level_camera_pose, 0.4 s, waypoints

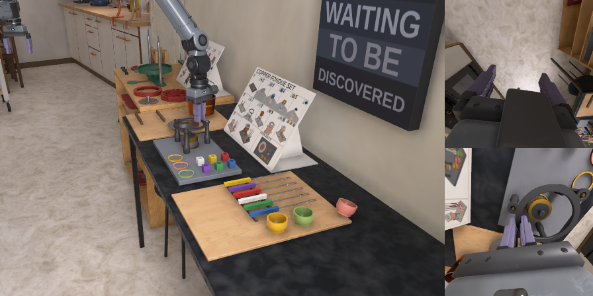R -84 520 1429, 0 100 -1, -62 -1 -78, 12. L -993 372 1971, 0 100 0, 100 0 3, 94. Base. Camera 633, 0 41 91, 100 -1 0
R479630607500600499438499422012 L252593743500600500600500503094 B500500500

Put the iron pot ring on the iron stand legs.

R479631607500600499438499421000
